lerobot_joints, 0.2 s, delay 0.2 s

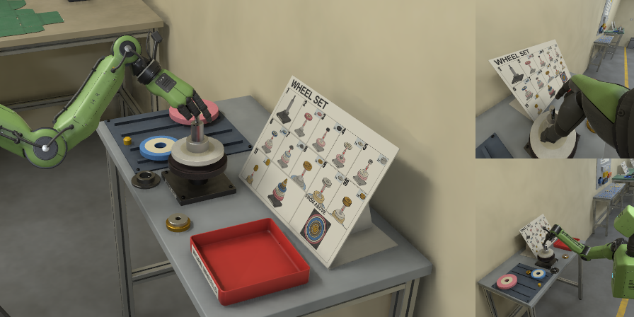R joints 42 38 91 -99 85, 611 -499 207, 54 -1 -84, -1 -100 0, 53, tips 15 0 125, 15 92 125, 6 44 74, -10 40 66. Torso joints 628. Base. Camera -338 -1612 930, 61 62 -50, 72 -70 2
{"j1.pos": 42.1, "j2.pos": 37.9, "j3.pos": 91.3, "j4.pos": -99.0, "j5.pos": 84.8, "grip.pos": 55, "thumb_x.pos": 15.1, "thumb_y.pos": 0.2, "thumb_z.pos": 124.6, "index_x.pos": 15.1, "index_y.pos": 91.9, "index_z.pos": 125.4, "middle_x.pos": 6.3, "middle_y.pos": 43.6, "middle_z.pos": 74.4, "ring_x.pos": -10.0, "ring_y.pos": 40.2, "ring_z.pos": 66.3, "t1.pos": 628.1, "forward.pos": 0.0, "left.pos": 0.0, "turn_left.pos": 0.0}

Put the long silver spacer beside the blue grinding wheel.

{"j1.pos": 33.9, "j2.pos": 37.2, "j3.pos": 90.1, "j4.pos": -91.1, "j5.pos": 89.7, "grip.pos": 53, "thumb_x.pos": 15.1, "thumb_y.pos": 1.4, "thumb_z.pos": 124.5, "index_x.pos": 15.1, "index_y.pos": 91.7, "index_z.pos": 125.4, "middle_x.pos": 6.3, "middle_y.pos": 43.6, "middle_z.pos": 74.5, "ring_x.pos": -10.1, "ring_y.pos": 40.4, "ring_z.pos": 65.9, "t1.pos": 628.2, "forward.pos": 0.1, "left.pos": 0.0, "turn_left.pos": 0.0}
